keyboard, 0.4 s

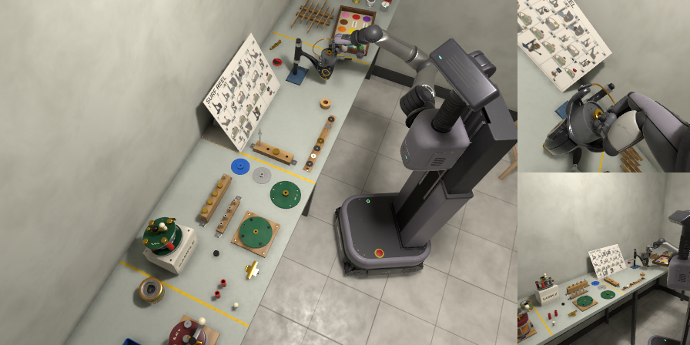R 325 1306 1344, -21 97 10, -88 -24 42, 0, tips 17 37 67, 15 39 104, 5 37 63, -9 34 56. Base. Camera 1515, 0 87 50, 100 0 0

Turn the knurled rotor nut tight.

> a24 w4 index -1 0 0
